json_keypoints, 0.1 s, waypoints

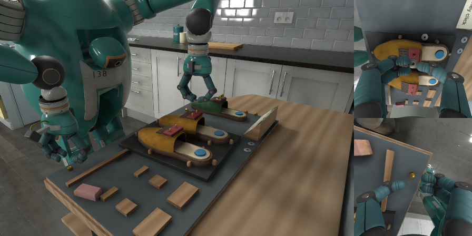R 263 -260 840, -4 1 -100, -95 -31 3, 30, tips 0 -24 129, 12 23 130, -12 23 130. L 436 93 933, 0 0 -100, 100 3 0, 11, tips 0 16 130, 12 -13 131, -12 -11 130. Base. Camera 778 -489 1192, -53 73 -43, 81 58 0
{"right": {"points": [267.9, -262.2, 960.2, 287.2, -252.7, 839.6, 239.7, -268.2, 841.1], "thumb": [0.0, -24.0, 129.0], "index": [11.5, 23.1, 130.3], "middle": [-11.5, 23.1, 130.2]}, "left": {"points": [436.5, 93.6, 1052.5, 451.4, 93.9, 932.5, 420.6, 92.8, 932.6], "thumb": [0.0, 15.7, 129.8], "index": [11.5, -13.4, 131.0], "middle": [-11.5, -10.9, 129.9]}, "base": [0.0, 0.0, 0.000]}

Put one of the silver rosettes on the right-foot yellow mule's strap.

{"right": {"points": [267.8, -262.1, 961.1, 286.8, -252.9, 840.4, 239.6, -268.2, 842.0], "thumb": [0.0, -23.5, 129.0], "index": [11.5, 23.2, 130.1], "middle": [-11.5, 22.7, 130.1]}, "left": {"points": [440.4, 96.6, 1032.6, 450.0, 96.7, 912.6, 430.0, 96.0, 912.7], "thumb": [0.0, 12.9, 128.0], "index": [11.5, -10.6, 129.3], "middle": [-11.5, -10.7, 130.0]}, "base": [0.4, 0.0, 0.000]}
